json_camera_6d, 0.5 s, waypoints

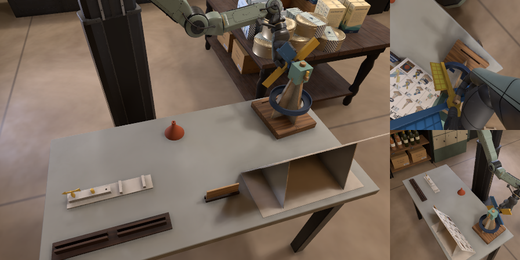R 397 -269 1082, 36 71 -61, 2 65 76, 15, tips 24 32 129, 23 79 130, 8 54 76, -13 52 68. Camera 876, 0 -68 -74
{"arm": {"position": [0.397, -0.269, 1.082], "rotation": [-0.934, 0.283, -0.220, 0.018, 0.649, 0.760], "gripper": 0.015, "thumb": [0.024, 0.032, 0.129], "index": [0.023, 0.079, 0.130], "middle": [0.008, 0.054, 0.076], "ring": [-0.013, 0.052, 0.068]}}

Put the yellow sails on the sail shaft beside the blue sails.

{"arm": {"position": [0.397, -0.270, 1.084], "rotation": [-0.933, 0.271, -0.235, 0.003, 0.659, 0.752], "gripper": 0.000, "thumb": [0.025, 0.046, 0.124], "index": [0.026, 0.063, 0.123], "middle": [0.008, 0.053, 0.077], "ring": [-0.013, 0.052, 0.068]}}
